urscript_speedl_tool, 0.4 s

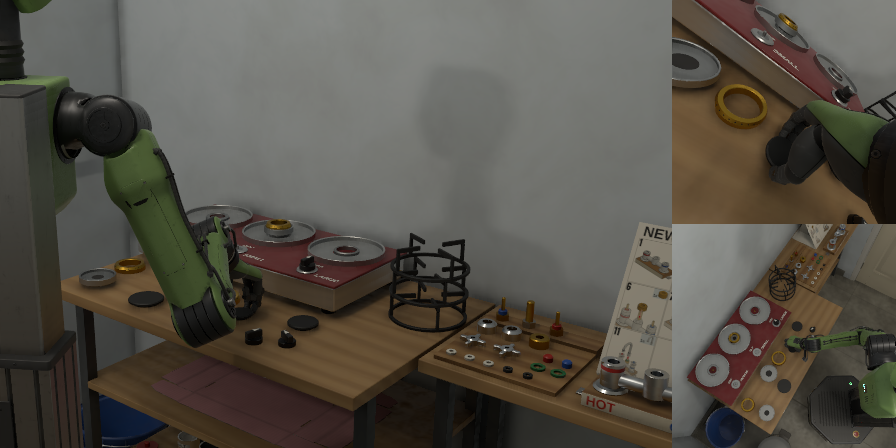R -189 744 1736, 0 100 0, 60 0 80, 47, tips 16 16 124, 23 79 125, 6 79 125, -10 40 62. Base. Camera 1559, 1 30 95, 100 -2 0

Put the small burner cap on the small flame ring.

speedl(in_tool([0.002, 0.003, -0.074, 0.00, 0.01, 0.12]), a=5)
rq_move(168)
set_thumb([0.000, 0.000, 0.000])
set_index([0.000, 0.000, 0.000])
set_middle([0.000, 0.000, 0.000])
set_ring([0.000, 0.003, -0.007])
set_base([0.000, 0.000, 0.000])
